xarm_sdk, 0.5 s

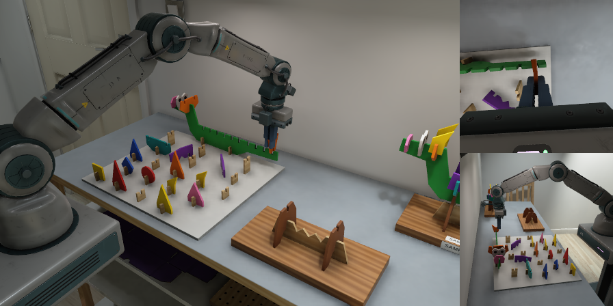R 689 -205 102, 0 4 -100, -6 -100 -4, 5. Base. Camera -261 -702 653, 73 49 -48, 55 -83 -2
arm.set_servo_cartesian([689.4, -204.8, 101.7, -178.0, 0.1, -3.3])
arm.set_gripper_position(38)
base.move(0.0, 0.0, 0.0)

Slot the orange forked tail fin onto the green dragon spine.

arm.set_servo_cartesian([688.8, -209.3, 88.5, -174.8, -0.2, -3.3])
arm.set_gripper_position(0)
base.move(-0.1, 0.0, 0.0)
